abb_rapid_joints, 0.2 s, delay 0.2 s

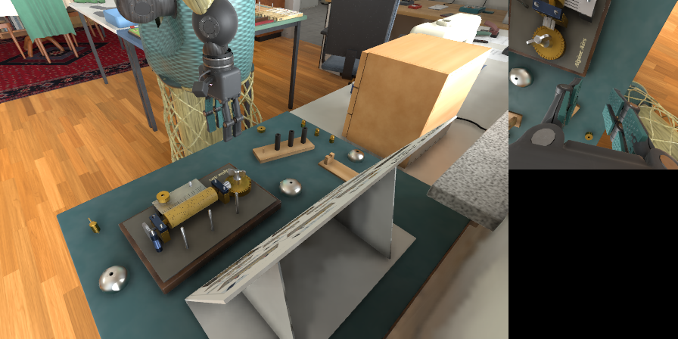R joints 149 12 16 134 -48 -27 125, 529 -157 114, 1 -1 -100, -95 -30 0, 48. Torso joints 576. Base. Camera 1069 -358 470, -67 35 -65, 47 88 -1
MoveAbsJ [149.3,12.3,16.5,133.6,-47.7,-26.6,125.3], vmax, fine, tool0;
g_MoveTo 48.1;
Set_torso [575.6];
Set_base [0.0,0.0,0.0];

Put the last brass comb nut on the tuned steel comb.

MoveAbsJ [149.0,6.2,26.6,137.0,-49.8,-24.9,125.0], vmax, fine, tool0;
